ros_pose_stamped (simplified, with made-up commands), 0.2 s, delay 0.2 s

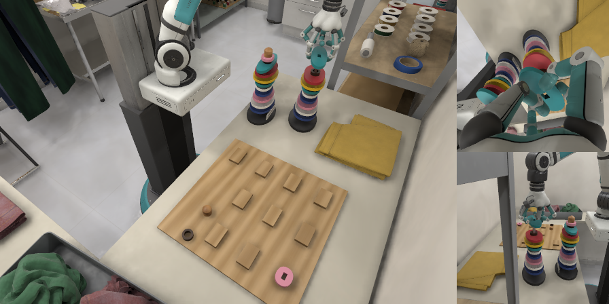R 465 362 311, 1 -6 -100, 36 -93 6, 76, tips 0 28 100, 26 -8 108, 34 44 146, -34 42 147, -26 -8 108. Base. Camera 719 -626 842, -37 54 -76, 83 56 0
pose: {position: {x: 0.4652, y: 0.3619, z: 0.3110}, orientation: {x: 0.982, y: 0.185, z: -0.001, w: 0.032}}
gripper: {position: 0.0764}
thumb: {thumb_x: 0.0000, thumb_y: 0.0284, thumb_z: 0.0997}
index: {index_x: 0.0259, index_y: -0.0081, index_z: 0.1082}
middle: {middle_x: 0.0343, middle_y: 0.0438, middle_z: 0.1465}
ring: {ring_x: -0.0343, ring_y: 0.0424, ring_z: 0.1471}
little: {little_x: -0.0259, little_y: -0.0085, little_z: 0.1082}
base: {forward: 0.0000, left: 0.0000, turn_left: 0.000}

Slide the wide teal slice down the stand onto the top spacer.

pose: {position: {x: 0.4656, y: 0.3622, z: 0.2921}, orientation: {x: 0.982, y: 0.184, z: -0.001, w: 0.032}}
gripper: {position: 0.0611}
thumb: {thumb_x: 0.0000, thumb_y: 0.0276, thumb_z: 0.1002}
index: {index_x: 0.0254, index_y: -0.0080, index_z: 0.1090}
middle: {middle_x: 0.0194, middle_y: 0.0410, middle_z: 0.1447}
ring: {ring_x: -0.0197, ring_y: 0.0402, ring_z: 0.1459}
little: {little_x: -0.0252, little_y: -0.0080, little_z: 0.1087}
base: {forward: 0.0001, left: -0.0001, turn_left: 0.000}
